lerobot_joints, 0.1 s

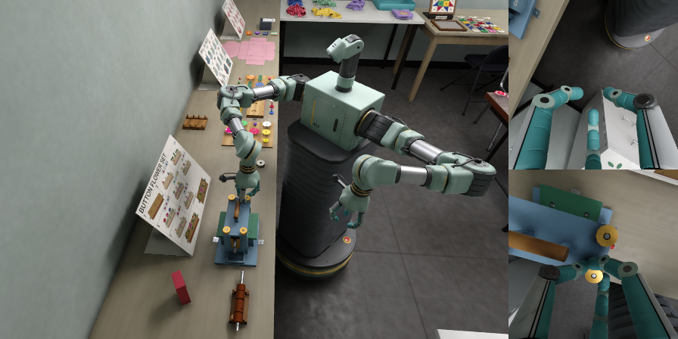R joints 101 12 -101 85 -112 95 13, 545 -2 159, 9 3 -100, -86 -50 -9, 16, tips 0 -14 145, 12 -7 141, -1 20 142. L joints 131 67 -119 121 -104 103 -140, 392 330 234, 4 -9 -100, -93 -37 -1, 36, tips 0 26 147, 22 -13 146, -23 -13 147. Torso joints 339. Base. Camera 1017 582 1056, -47 -54 -70, -75 66 0
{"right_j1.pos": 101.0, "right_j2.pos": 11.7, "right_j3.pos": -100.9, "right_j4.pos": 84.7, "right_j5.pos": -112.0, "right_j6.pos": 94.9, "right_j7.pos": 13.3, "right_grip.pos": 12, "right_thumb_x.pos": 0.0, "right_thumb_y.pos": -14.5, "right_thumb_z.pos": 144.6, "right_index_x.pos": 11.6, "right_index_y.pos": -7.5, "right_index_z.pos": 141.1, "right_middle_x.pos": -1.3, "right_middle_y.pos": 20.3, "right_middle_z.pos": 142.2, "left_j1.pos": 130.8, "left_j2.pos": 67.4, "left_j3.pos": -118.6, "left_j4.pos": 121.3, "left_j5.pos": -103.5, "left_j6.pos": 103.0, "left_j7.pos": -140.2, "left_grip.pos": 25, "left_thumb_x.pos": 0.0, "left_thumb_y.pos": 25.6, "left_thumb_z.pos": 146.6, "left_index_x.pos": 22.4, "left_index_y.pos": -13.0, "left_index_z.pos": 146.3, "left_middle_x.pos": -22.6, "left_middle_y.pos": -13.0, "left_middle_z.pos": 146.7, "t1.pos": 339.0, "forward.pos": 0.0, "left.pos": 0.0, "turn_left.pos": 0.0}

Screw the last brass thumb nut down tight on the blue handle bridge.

{"right_j1.pos": 101.3, "right_j2.pos": 11.8, "right_j3.pos": -100.7, "right_j4.pos": 85.4, "right_j5.pos": -112.0, "right_j6.pos": 95.2, "right_j7.pos": 14.1, "right_grip.pos": 1, "right_thumb_x.pos": 0.0, "right_thumb_y.pos": -1.7, "right_thumb_z.pos": 137.6, "right_index_x.pos": -2.2, "right_index_y.pos": -6.2, "right_index_z.pos": 133.8, "right_middle_x.pos": 8.6, "right_middle_y.pos": 0.1, "right_middle_z.pos": 132.9, "left_j1.pos": 130.9, "left_j2.pos": 67.5, "left_j3.pos": -118.5, "left_j4.pos": 121.5, "left_j5.pos": -103.6, "left_j6.pos": 103.0, "left_j7.pos": -140.1, "left_grip.pos": 25, "left_thumb_x.pos": 0.0, "left_thumb_y.pos": 25.5, "left_thumb_z.pos": 146.6, "left_index_x.pos": 22.5, "left_index_y.pos": -13.5, "left_index_z.pos": 146.3, "left_middle_x.pos": -22.6, "left_middle_y.pos": -12.8, "left_middle_z.pos": 146.7, "t1.pos": 339.2, "forward.pos": -0.2, "left.pos": 0.0, "turn_left.pos": 0.0}
